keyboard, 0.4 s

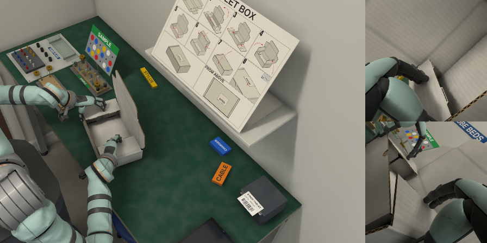R -162 1148 820, 22 87 44, 1 -45 89, 67, tips 13 -1 104, 18 78 105, 3 80 105. L -269 1150 1000, 19 97 12, -85 22 -48, 80, tips 12 9 103, 18 -79 106, 4 -87 105. Base. Camera 1216, 5 76 65, 100 -6 0

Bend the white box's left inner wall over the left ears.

R> a3 w7 k2 l2 x1 index 0 1 0 L> x15 middle 0 -1 1
